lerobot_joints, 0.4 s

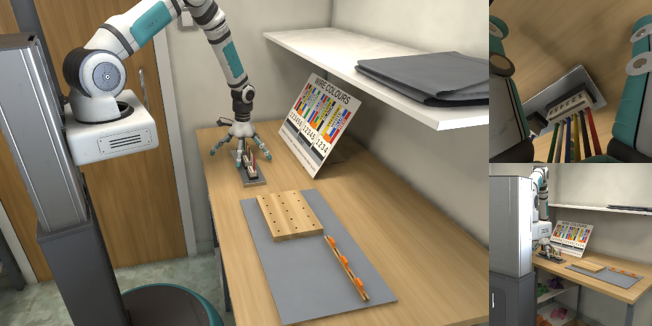R joints -20 55 101 5 28 30, 526 185 13, -6 2 -100, 97 -24 -6, 158, tips 0 -117 127, 113 -37 129, 69 94 130, -69 94 130, -109 -36 133. Torso joints 775. Base. Camera 23 -912 630, 37 80 -48, 90 -44 -4
{"j1.pos": -20.4, "j2.pos": 54.6, "j3.pos": 100.7, "j4.pos": 5.1, "j5.pos": 27.7, "j6.pos": 29.8, "grip.pos": 100, "thumb_x.pos": 0.0, "thumb_y.pos": -117.2, "thumb_z.pos": 127.0, "index_x.pos": 112.7, "index_y.pos": -36.7, "index_z.pos": 128.5, "middle_x.pos": 68.5, "middle_y.pos": 93.8, "middle_z.pos": 130.0, "ring_x.pos": -68.7, "ring_y.pos": 94.0, "ring_z.pos": 129.9, "little_x.pos": -108.7, "little_y.pos": -35.8, "little_z.pos": 132.8, "t1.pos": 774.8, "forward.pos": 0.0, "left.pos": 0.0, "turn_left.pos": 0.0}

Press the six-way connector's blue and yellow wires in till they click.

{"j1.pos": -20.6, "j2.pos": 53.7, "j3.pos": 101.2, "j4.pos": 5.5, "j5.pos": 29.0, "j6.pos": 29.7, "grip.pos": 100, "thumb_x.pos": 0.0, "thumb_y.pos": -116.5, "thumb_z.pos": 127.6, "index_x.pos": 112.4, "index_y.pos": -36.9, "index_z.pos": 128.8, "middle_x.pos": 69.8, "middle_y.pos": 95.4, "middle_z.pos": 128.1, "ring_x.pos": -69.8, "ring_y.pos": 95.4, "ring_z.pos": 128.1, "little_x.pos": -111.6, "little_y.pos": -35.9, "little_z.pos": 128.4, "t1.pos": 772.9, "forward.pos": 0.0, "left.pos": 0.0, "turn_left.pos": 0.0}
